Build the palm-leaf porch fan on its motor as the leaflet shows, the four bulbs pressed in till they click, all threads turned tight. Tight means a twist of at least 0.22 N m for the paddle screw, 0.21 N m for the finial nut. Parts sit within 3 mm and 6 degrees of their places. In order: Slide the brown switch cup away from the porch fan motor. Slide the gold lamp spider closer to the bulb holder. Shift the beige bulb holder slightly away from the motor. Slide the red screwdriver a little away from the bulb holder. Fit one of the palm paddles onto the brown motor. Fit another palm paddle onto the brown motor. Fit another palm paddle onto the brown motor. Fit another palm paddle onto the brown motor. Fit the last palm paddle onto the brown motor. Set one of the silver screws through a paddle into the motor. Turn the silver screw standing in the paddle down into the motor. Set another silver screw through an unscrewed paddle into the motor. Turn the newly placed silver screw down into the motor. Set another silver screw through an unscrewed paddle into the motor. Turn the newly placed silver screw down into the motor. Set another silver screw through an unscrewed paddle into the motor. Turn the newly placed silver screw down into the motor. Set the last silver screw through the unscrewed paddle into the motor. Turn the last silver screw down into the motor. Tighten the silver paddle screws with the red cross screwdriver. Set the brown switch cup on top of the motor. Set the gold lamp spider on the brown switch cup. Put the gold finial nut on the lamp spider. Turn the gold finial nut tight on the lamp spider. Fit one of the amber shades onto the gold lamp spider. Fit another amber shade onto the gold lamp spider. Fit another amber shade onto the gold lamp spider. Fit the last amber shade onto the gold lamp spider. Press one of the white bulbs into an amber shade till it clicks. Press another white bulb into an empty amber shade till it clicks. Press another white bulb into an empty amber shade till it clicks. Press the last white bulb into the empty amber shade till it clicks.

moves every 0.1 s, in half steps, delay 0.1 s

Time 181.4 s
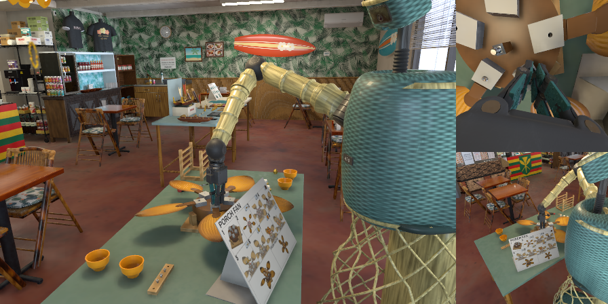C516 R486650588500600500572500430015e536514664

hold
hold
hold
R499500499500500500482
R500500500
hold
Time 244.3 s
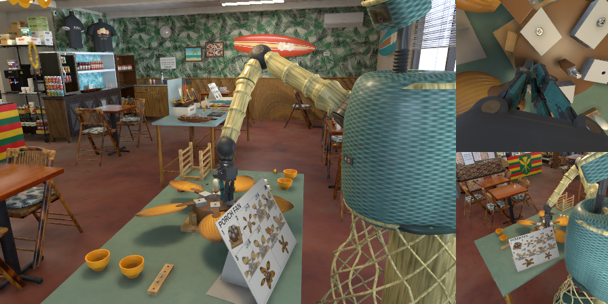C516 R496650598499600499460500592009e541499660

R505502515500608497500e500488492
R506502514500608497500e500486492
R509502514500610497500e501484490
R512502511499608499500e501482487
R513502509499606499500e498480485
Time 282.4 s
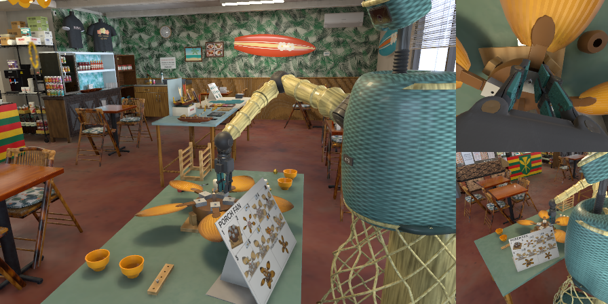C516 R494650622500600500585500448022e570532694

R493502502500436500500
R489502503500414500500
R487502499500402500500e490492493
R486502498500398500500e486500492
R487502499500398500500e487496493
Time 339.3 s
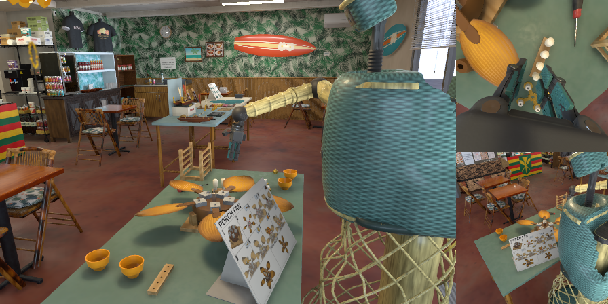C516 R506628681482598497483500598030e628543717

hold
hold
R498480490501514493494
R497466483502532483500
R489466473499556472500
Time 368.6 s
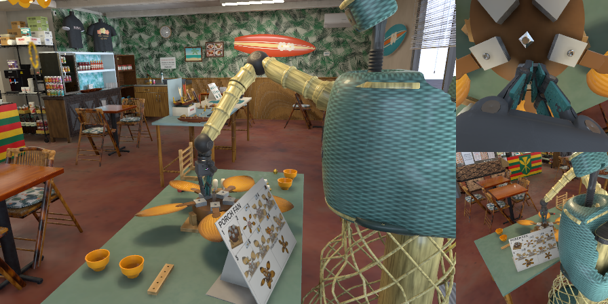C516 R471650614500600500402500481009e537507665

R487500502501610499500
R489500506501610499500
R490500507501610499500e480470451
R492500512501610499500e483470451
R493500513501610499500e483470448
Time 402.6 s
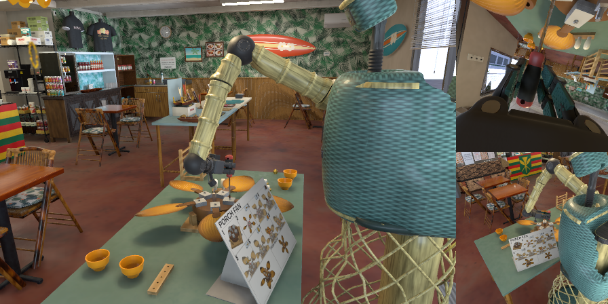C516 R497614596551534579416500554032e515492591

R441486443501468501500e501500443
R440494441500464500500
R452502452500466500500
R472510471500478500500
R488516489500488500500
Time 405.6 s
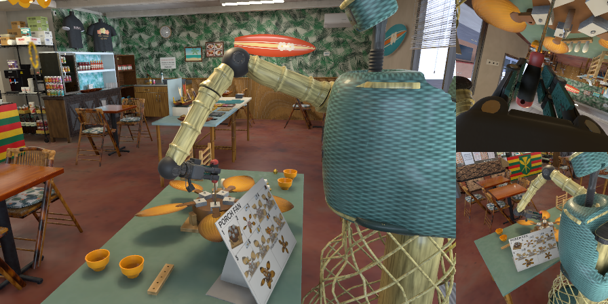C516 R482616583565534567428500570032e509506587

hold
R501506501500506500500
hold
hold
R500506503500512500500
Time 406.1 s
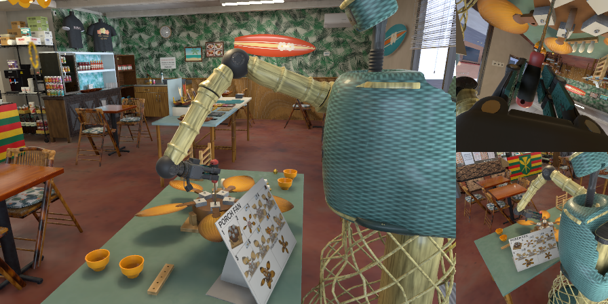C516 R482616583569534564432500573032e508506588

R500506503499518501500
R501506501499518501500
R501506501
hold
hold
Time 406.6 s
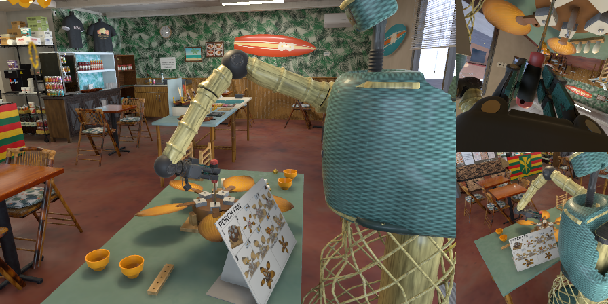C516 R482616583573534560437500577032e508507590

R501506501500516500500
R500506503500522500500
R500506503499518501500
hold
hold
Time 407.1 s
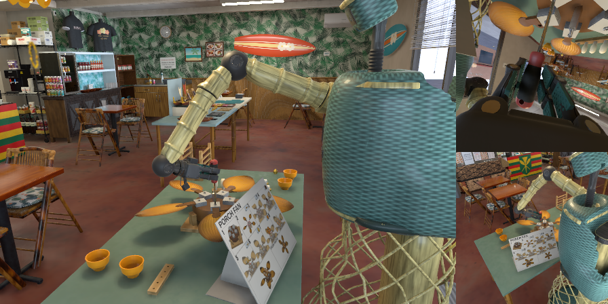C516 R482616583577534554443501582032e508508592

R500506500501514501500
R499506501500520500500e498512526
R500506503499516501500
hold
R500506500500506503500
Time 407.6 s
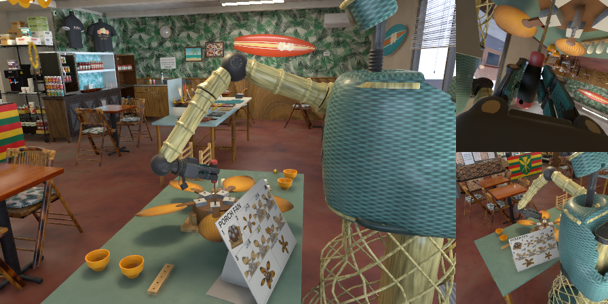C516 R481616584581534548449501586032e507510594

hold
hold
R500506503499514501500
R500506503500520503500
hold
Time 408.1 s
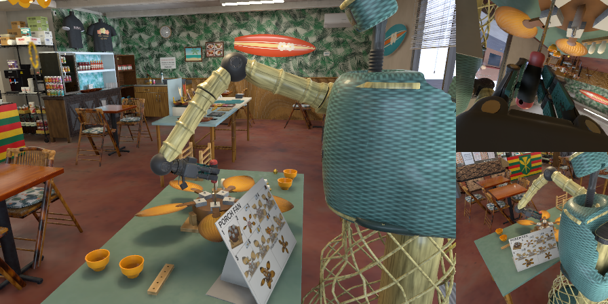C516 R481616584583534545452500588032e507510596

hold
hold
R501504499500514500500
R501504501500522500500
hold
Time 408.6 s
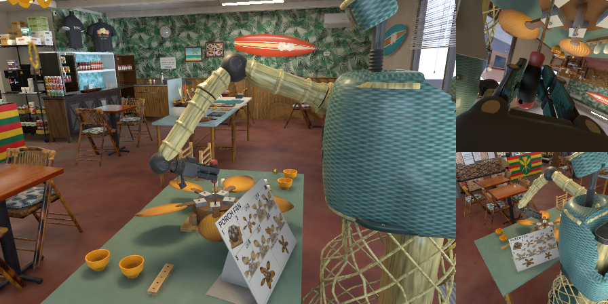C516 R481616584585534541457500590032e507511597

R501504501499514501500
R500504500
hold
R500504500499508501500
R501498499500500503500
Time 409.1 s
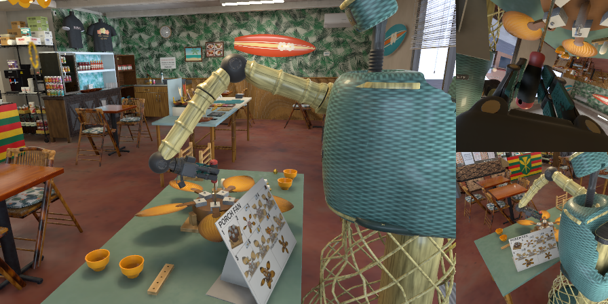C516 R481616584586534538459500591031e507511597

R501492499500490503500
R496484502500478500500
R489480506500466500500e506480476
R478484515500444500500e509476464
R464486524500426500500e513466454
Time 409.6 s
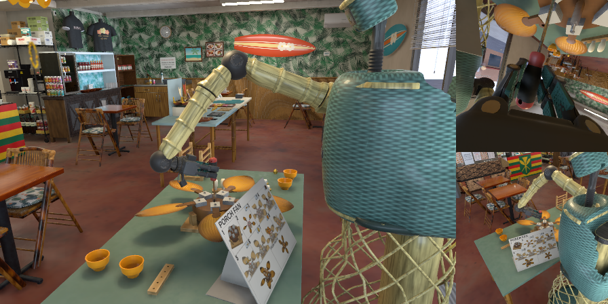C516 R480613585576535555442500581031e509506592

R450488530500416500500e517460453
R440492532500412500500e521454460
R450498527500418500500e524452468
R465504517500428500500e522458477
R482512508500452500500
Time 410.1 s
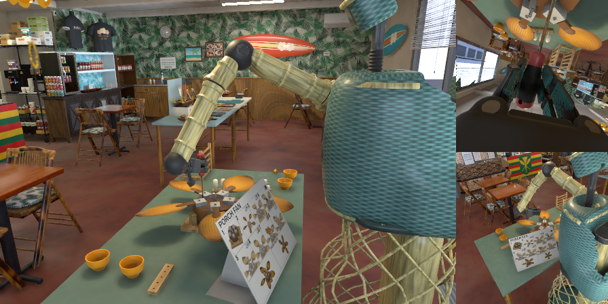C516 R467612593519534592402500520031e514495582

R493516502499476499500
R499512501
hold
hold
hold
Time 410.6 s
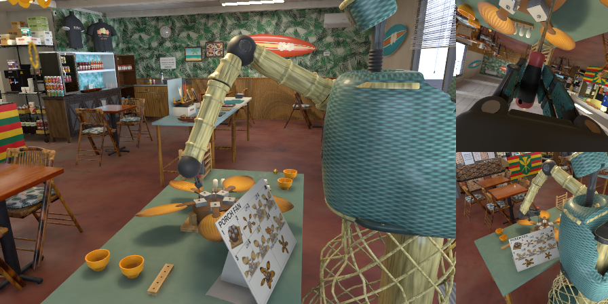C516 R465614594504535594400501504031e514494581

hold
hold
R500500500
R501500501
hold
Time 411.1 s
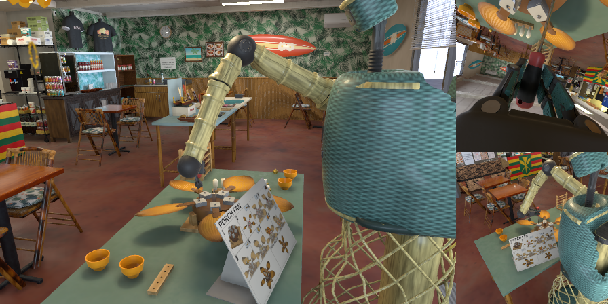C516 R465614594504535594400501504031e514494581

R500500500
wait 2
R500506500500500503500
R499510501502500504500
R497512500503502503500
R499510499501504501500
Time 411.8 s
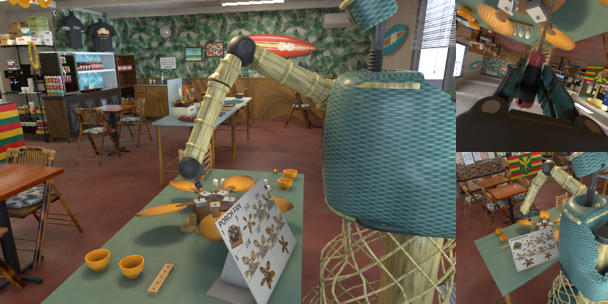C516 R465616594504534594400499504031e513496580

R497506500500512500500
R497506503499522501500
R497506503499528501500e486528517
R499506501499528501500
R499506501500528503500
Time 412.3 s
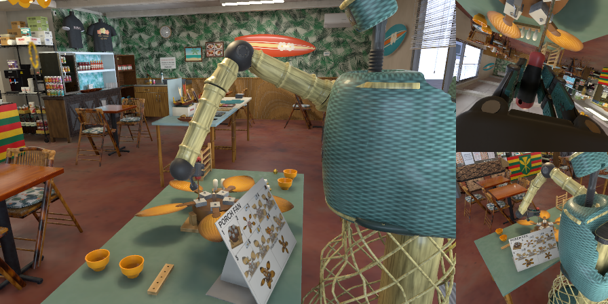C516 R465616594521533592402500522031e511502583

R499506501500528503500
R497506503500528503500
R497506503499528501500
R497506503500526503500e489526520
R499506501500520503500
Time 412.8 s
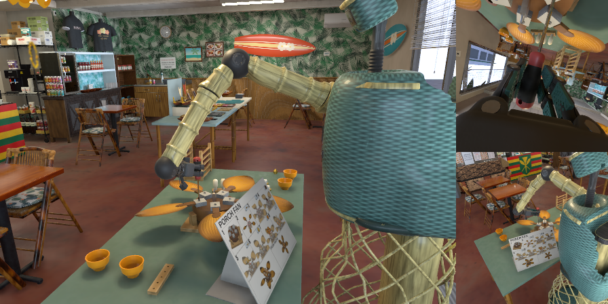C516 R464616594544534583412500547031e508509586

R499504501501512501500
hold
hold
hold
R500504503499508501500
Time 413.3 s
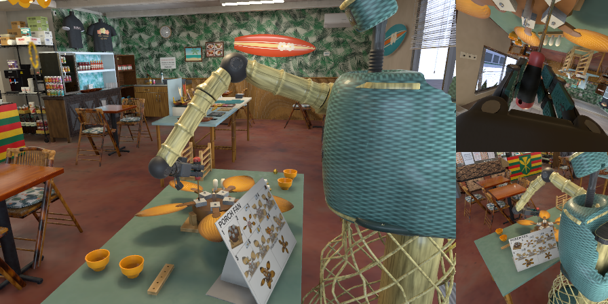C516 R464616594550533580416499554031e507510587

R499504501499514501500
R499504501501510501500
R499504501501504501500
hold
hold
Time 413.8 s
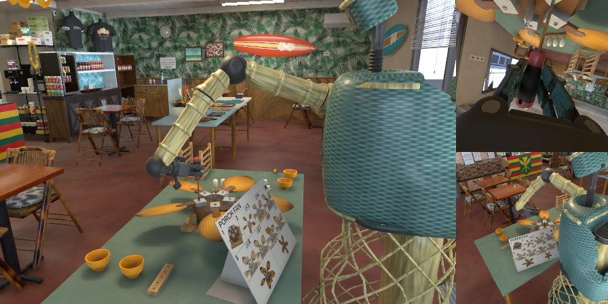C516 R464616594556533576420500560031e506512588

R500504503500508503500
R500504503500514503500
hold
R499504501501504501500
hold
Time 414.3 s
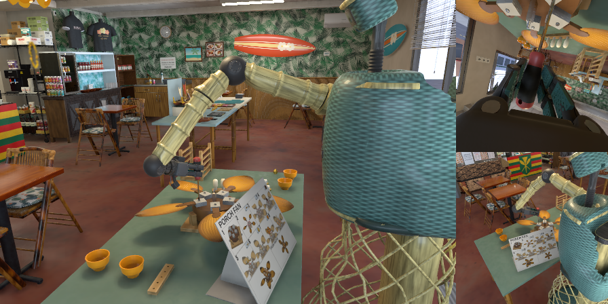C516 R464616594560533572423500564031e506513589

hold
R500504503500510503500
R499504504500516503500
hold
R499504501501506501500
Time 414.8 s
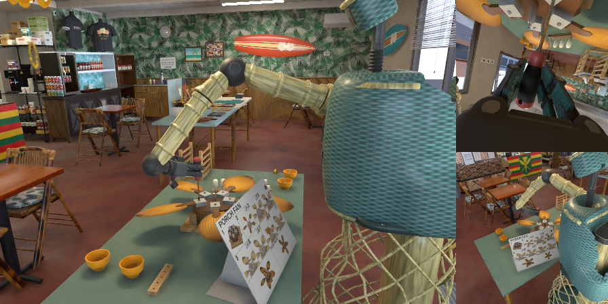C516 R463616594565533568428500569031e505515590

hold
hold
R500504503500510503500
R499504504500516503500
hold
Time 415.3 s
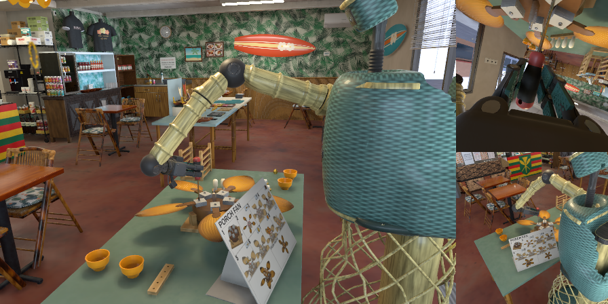C516 R463616594568533565431500572031e505516591

hold
hold
R500504503501512501500
R499504504501518501500e497510503
hold
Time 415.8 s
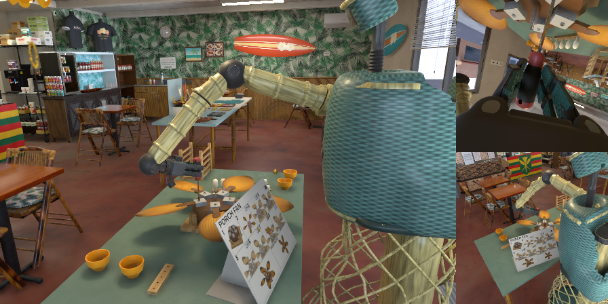C516 R463616595573533560436500577031e505518592

R500504500503506503500
hold
hold
R500504503501510501500
R500504503501516501500
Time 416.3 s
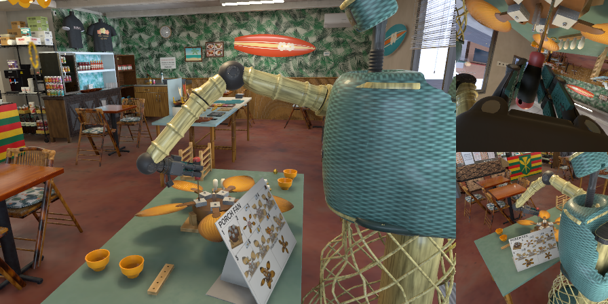C516 R463616594575533558439500579031e504518592

R499504504501512501500
R500504503
hold
hold
R501498501500500503500
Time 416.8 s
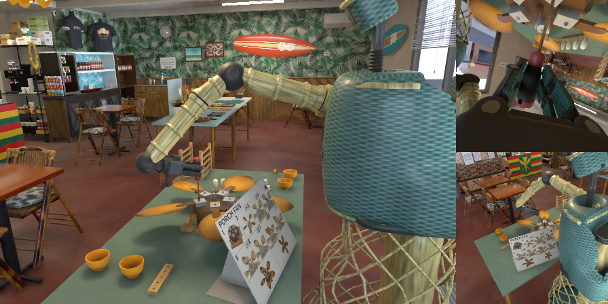C516 R463616595576533555441500581031e504519592

R501492501500490503500
R502484504501482501500
R503478511501474501500
R511482529500456500500
R517484549500440500500e530424495
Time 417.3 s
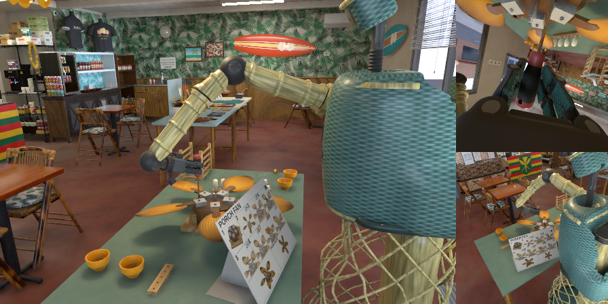C516 R464613598562534571425499566031e507509589

R525488567500430500500e538412506
R528490575499428501500e543410513
R525498561499434501500e540426507
R515504539499444499500e530448500
R506512517499464499500e514476497
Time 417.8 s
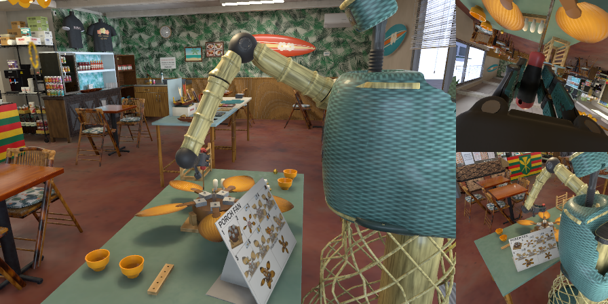C516 R470612614510533594401499511031e517490591

R502514504500484500500e501496499
R500510500e497504500
R500504500e499502499
hold
hold
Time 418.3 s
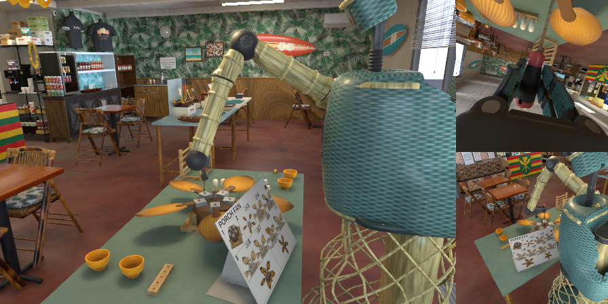C516 R470614615503534594400499504031e517489590

hold
hold
R500506500
R500512500500500497500
R500512500
R500510500500502500500
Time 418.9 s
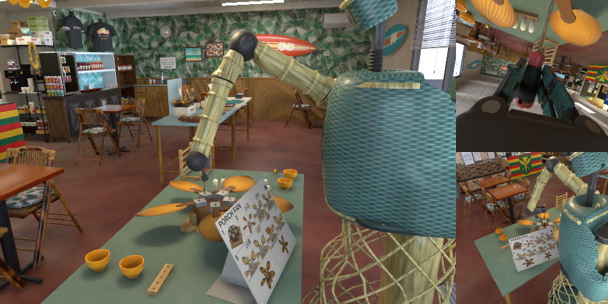C516 R470616615504534594400500504031e516491590

R501506499500512500500
R500506500500522500500
R499506501499528499500e486526517
R499506501500530500500
R499504501500530500500
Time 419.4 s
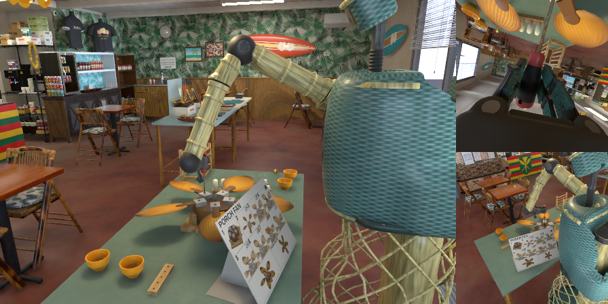C516 R469616615520533592402500521031e513496592

R499504501500528500500
R499504501500528500500
R500504503499528501500e489526523
R500504503499526501500
R499504501500522500500
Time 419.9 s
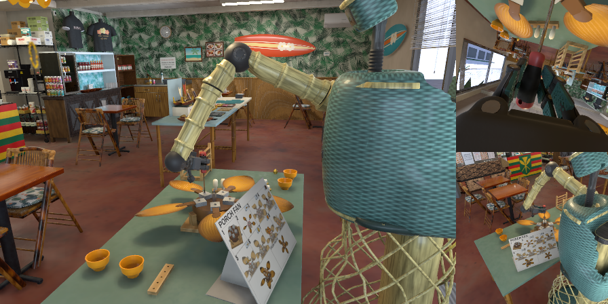C516 R469616615543534584411500546031e511502596

R500504500501514501500
hold
hold
hold
R499504501500512500500
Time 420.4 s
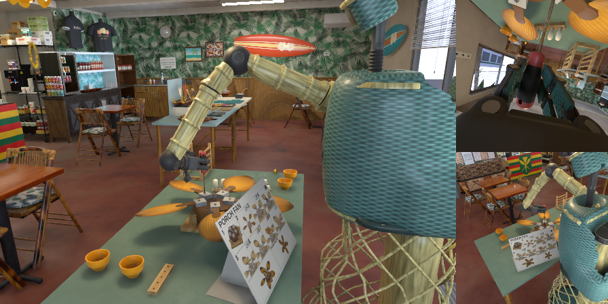C516 R469616615549533581414499552031e510504597

R499504501500518500500
hold
hold
hold
R501504501500512500500
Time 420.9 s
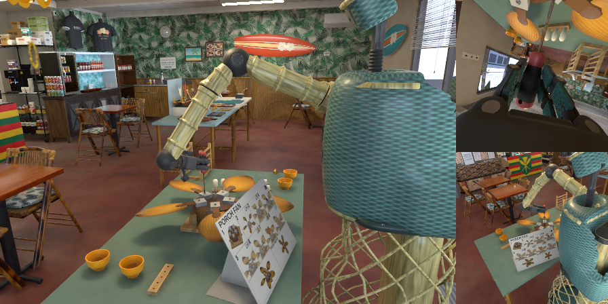C516 R469616615554533577418500558031e509505597

R499504501500518500500
R500504503500514500500
hold
hold
hold
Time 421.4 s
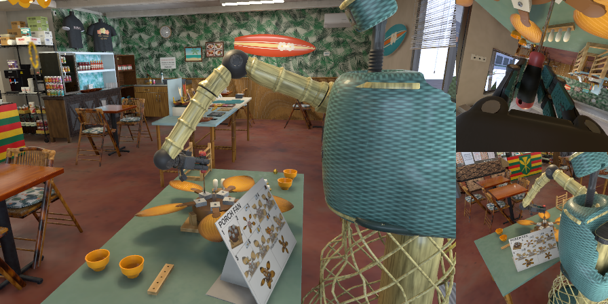C516 R469616615559533573422500563031e509507599

R500504503500512500500
R500504503500518500500e496512502
hold
R500504500500512503500
hold
